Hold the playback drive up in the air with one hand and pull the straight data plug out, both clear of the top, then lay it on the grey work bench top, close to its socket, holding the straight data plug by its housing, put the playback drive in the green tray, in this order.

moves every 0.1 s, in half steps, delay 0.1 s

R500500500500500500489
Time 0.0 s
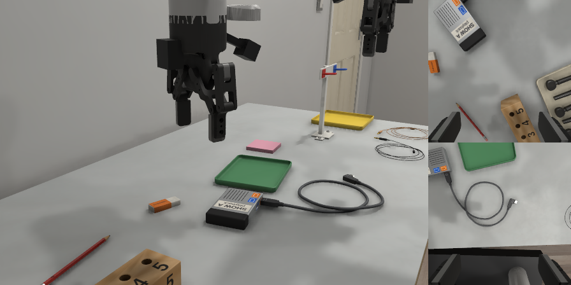C518 R578522464500600500557500582085e652433438 L495543398501600501553500415086e529443329

R491508496500498503500 L504508508502496497500
R477518488502496507469 L509520522506490495500
R461532478507494510500 L513536535512482491500
R446544472511494516463 L517546543514476488500
R435552466510492520500 L518550549515474486500
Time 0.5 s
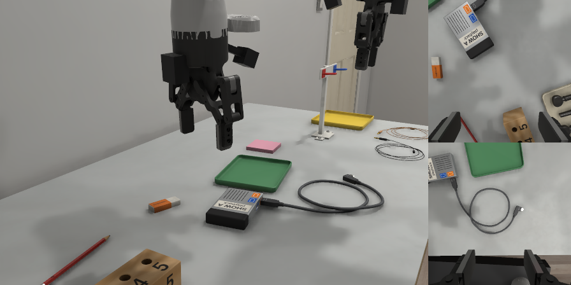C518 R572527460494600503554501584050e652433438 L497548403505600507561502421086e527444330

R431556463510490523500 L520550553518474486500
R429558461512490524500 L521550551518472486500
R429558461513490522500 L519550552517472488500
R429558461512488521500 L519550552517474488500
R427558460510488523500 L521552551518474486500
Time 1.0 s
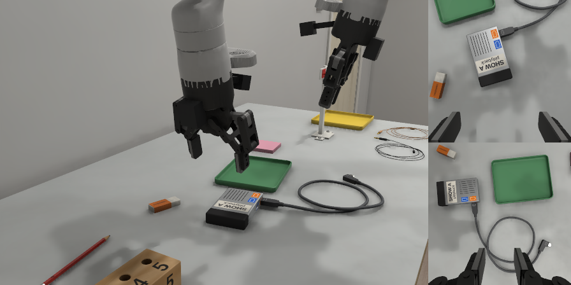C518 R552543451474596512546501589035e646434437 L503562418514596524580503440086e521448335

R432554464510490523500 L518554546520472487500
R438550466512490521500 L514556541520472487500
R450540473510492517500 L510550530516478489500
R464530478505494514500 L505540516510484493500
R480516487503496510500 L502520507508490496500
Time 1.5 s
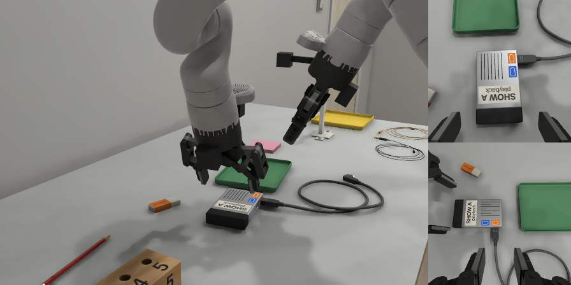C518 R536557442458589518538500593035e632437433 L507577428517590541592500460086e514454339

R492506497 L502508501
hold
R499500502
hold
L500510503
L502526507
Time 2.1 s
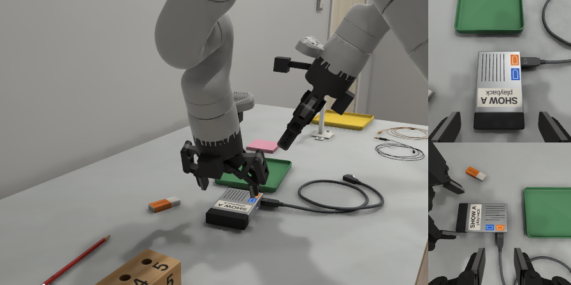C518 R534558441455587518537500593035e630438431 L507579429517588543593500463086e511455338

L504544511
L505552514
L504546511
L504532508
L501516506
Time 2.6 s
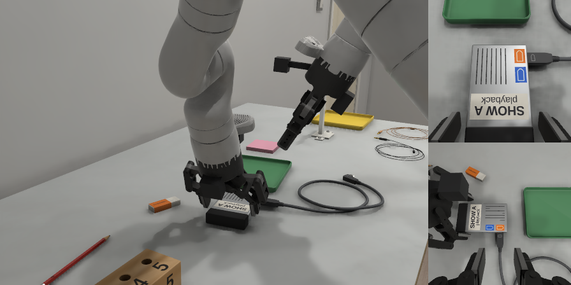C518 R534558441455587518537500593035e630438431 L508590431518588543593500463086e506462344

hold
hold
L498498499500500500460
L498500499500500500460
L499500502500500500460
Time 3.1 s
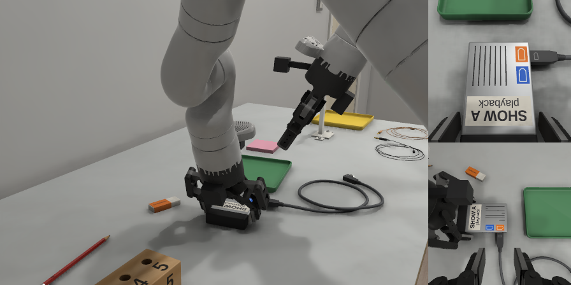C518 R534558441455587518537500593035e630438431 L508592432518588543593500463086e505463345

hold
L500500500
L500500500500500500460
L500500500500500500490
L500500500500500500490
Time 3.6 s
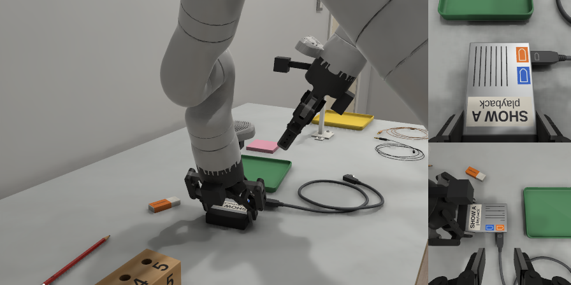C518 R534558441455587518537500593035e630438431 L508592432517588543593500463074e505463345

L500500500500500500490
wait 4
L500482500
L500460500
L499430502
L500418500
L500426500
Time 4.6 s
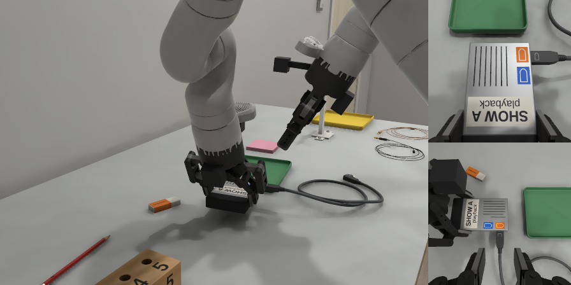C518 R534558441455587518537500593035e630438431 L508581432517589543593500463074e509459343

L500446500
L500474500
L499490502
hold
hold
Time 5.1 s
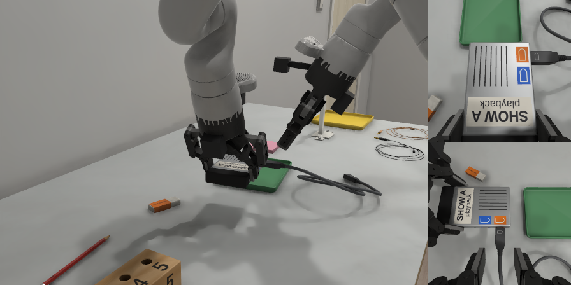C518 R534558441455587518537500593035e630438431 L508572432517589543593500463074e515453338

hold
R492514504
R484530508
R480542510498502499500
R478540509
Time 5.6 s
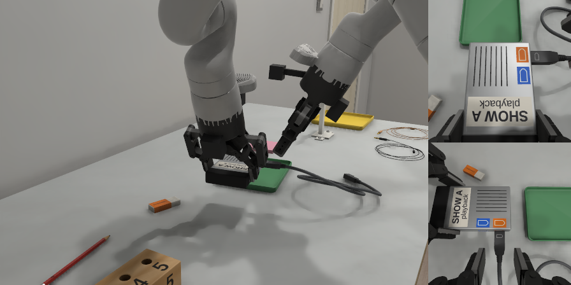C518 R532563442455588518537500593035e627439431 L508572432517589543593500463074e515453338

R484532508500500500500
R491520506
R494508501
hold
hold
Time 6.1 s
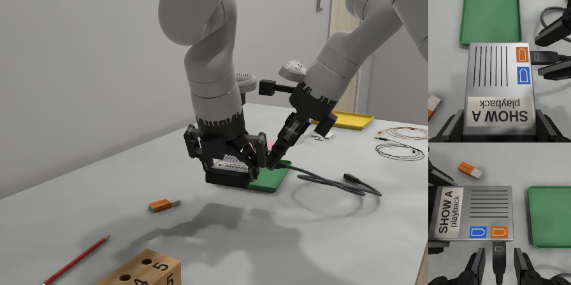C518 R528569443455588518537500593035e619442430 L508572432517589543593500463074e515453338

R500500500500500500465
hold
hold
hold
hold
hold
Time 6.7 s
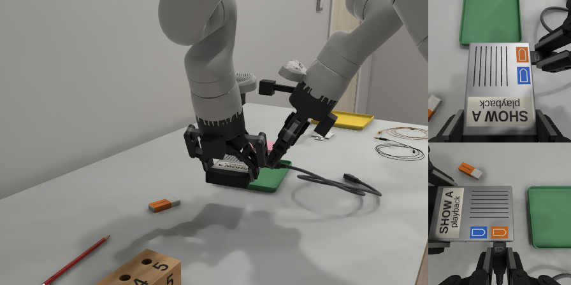C518 R528569443455588518537500593015e619442430 L508572432517589543593500463074e515453338

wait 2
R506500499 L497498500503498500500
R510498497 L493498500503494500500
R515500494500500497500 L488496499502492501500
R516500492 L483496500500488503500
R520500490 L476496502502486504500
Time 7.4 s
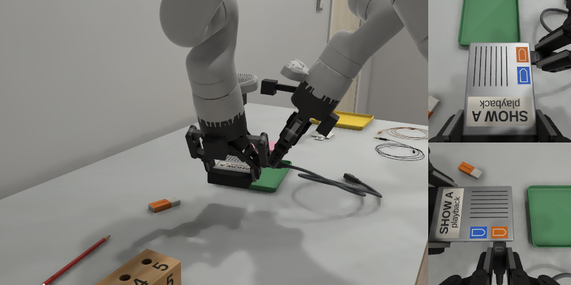C518 R529569443455588518537500593015e620442430 L509572432518588544593500463074e514453338

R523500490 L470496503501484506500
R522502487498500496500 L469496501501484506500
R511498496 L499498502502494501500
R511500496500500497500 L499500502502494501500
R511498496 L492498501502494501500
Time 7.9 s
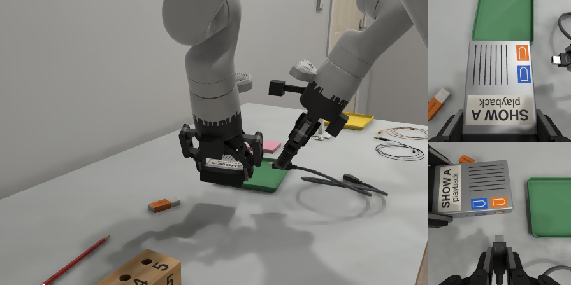C518 R533569442457588517538501593015e622441429 L506572432512588546596502471074e517452338

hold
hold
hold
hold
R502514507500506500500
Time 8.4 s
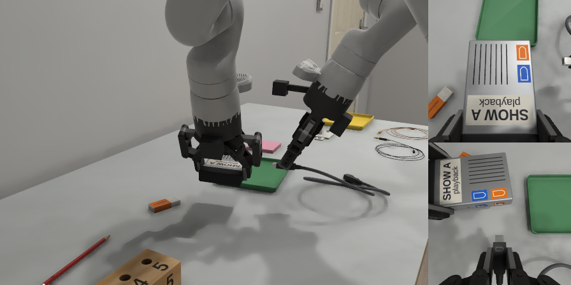C518 R535569441457589517537500593015e623440429 L505572433510588546597503474074e518452338

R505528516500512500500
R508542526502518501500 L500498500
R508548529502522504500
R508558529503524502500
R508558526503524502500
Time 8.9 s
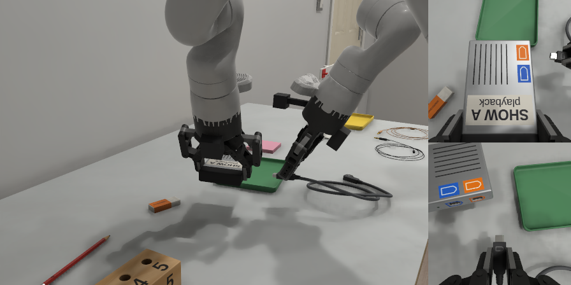C518 R536577446459588523549500587015e616444423 L504572432510588546597503474074e518452338

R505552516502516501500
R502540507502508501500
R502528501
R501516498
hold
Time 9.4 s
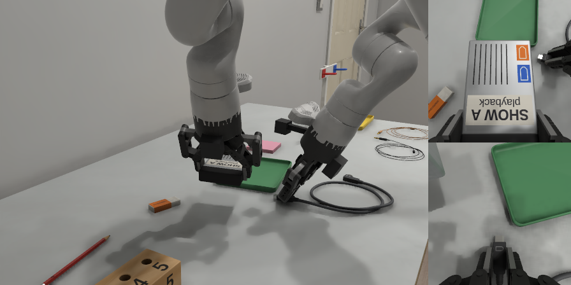C518 R537590450461587529560500580015e605452410 L505572432510588546597503474074e518452338

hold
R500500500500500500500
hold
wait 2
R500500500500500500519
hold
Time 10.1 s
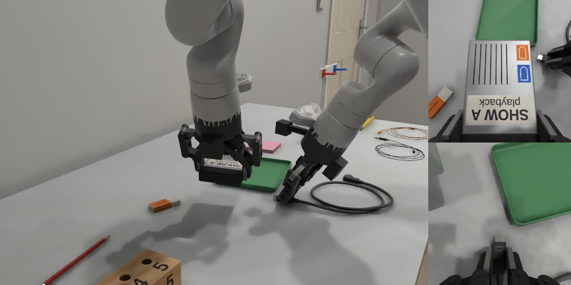C518 R537590450461587529560500580015e606453409 L505572432510588546597503474074e518452338

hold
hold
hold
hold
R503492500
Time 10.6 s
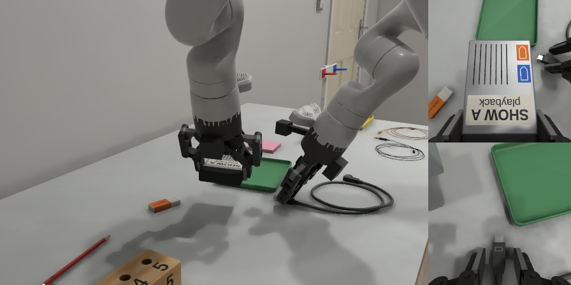C518 R537590450461587529560500580034e605453409 L505572433510588546597503474074e518452338

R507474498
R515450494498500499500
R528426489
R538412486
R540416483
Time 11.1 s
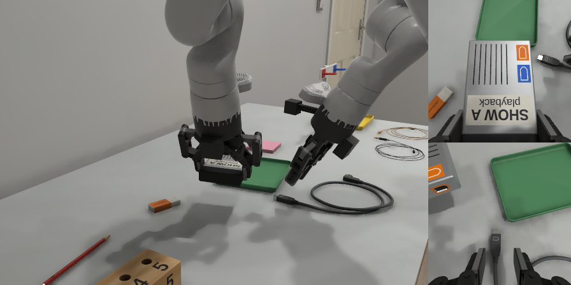C518 R542577448461587529560500580034e616445414 L505572432510588546597503474074e518452338

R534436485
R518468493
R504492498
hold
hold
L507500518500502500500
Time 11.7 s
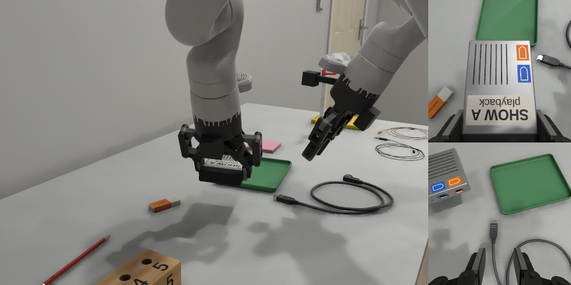C518 R548565446461587529560500580034e633438420 L505572433510588546596503474074e518452338

L512504537
L522508557500504500500
L525508569500506500500
L529508582500506500500
L531510586500506500500
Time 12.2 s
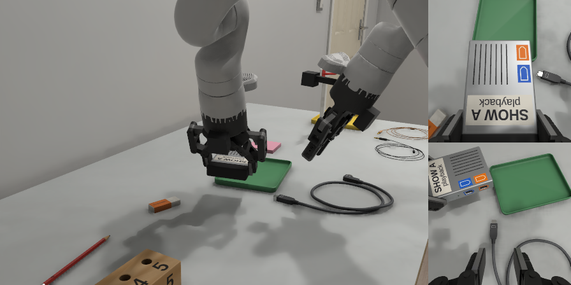C518 R548565446461588529560500580034e633438420 L509573444512588545596502471074e518456347

L531510589501506498500
L529508587501506498500
L531510586501506498500
L530514583501506498500
L525534574500504500500
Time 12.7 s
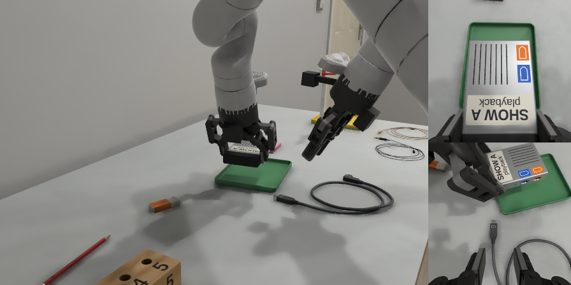C518 R548565446461588529560500580034e632438420 L517576468516588544594501465074e521468366

L519550557
L511558531
L501550508
L497532500
L498518499
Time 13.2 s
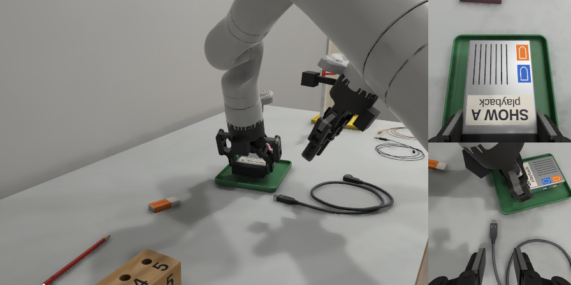C518 R548565446461588529560500580034e632438420 L522589481516589543593501463074e522481378

hold
L498500499
hold
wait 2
L498502499500502500511
hold
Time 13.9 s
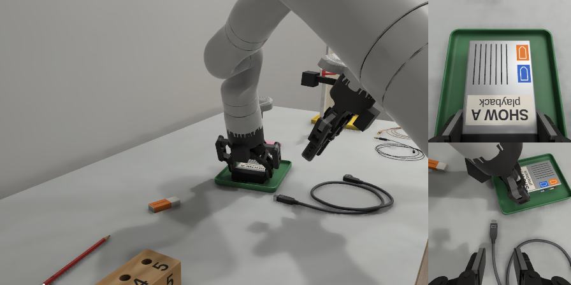C518 R548565446461588529560500580034e633438420 L522591481517589543593500463074e522482379

hold
hold
hold
L503500500
L501496498
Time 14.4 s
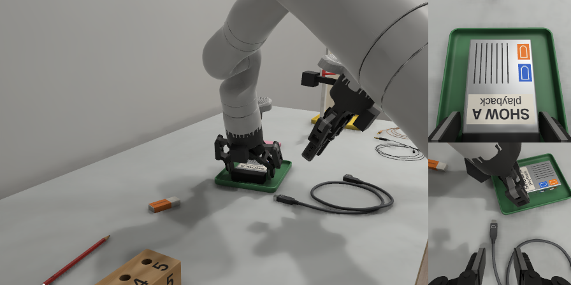C518 R548565446461588529560500580034e633438420 L522592481517589543593500463085e521482379

L498476493
L494452485
L490424477
L490412473
L490408473
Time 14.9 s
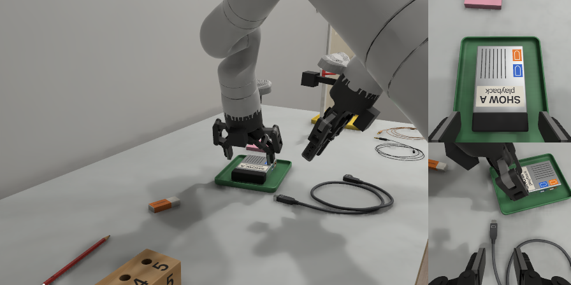C518 R548565446461588529560500580034e633438420 L520579477517588544593501463085e522476374

L492422474
L495456484
hold
hold
hold
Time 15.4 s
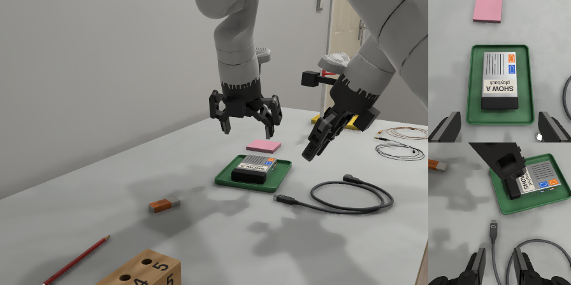C518 R548565446461588529560500580034e633438420 L519566472517589543593501463085e523467366

hold
L500500500
hold
hold
hold
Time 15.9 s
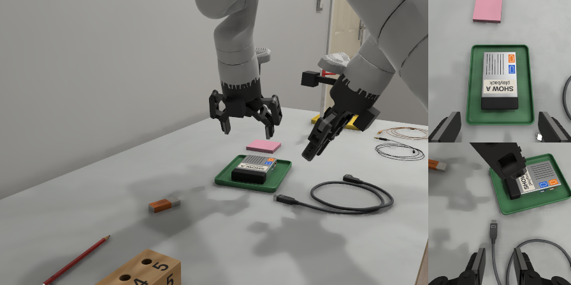C518 R548565446461588529560500580034e633438420 L519565472517589543593501463085e523467366

hold
hold
hold
hold
hold
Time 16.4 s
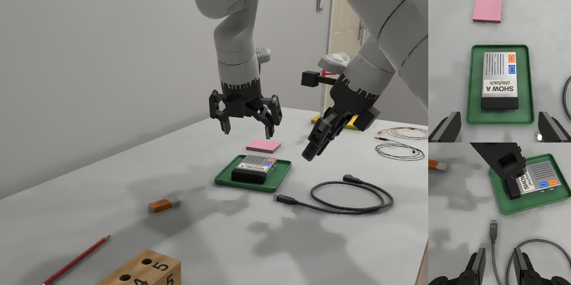C518 R548565446461588529560500580034e633438420 L519565472517589543593501463085e523467366

done
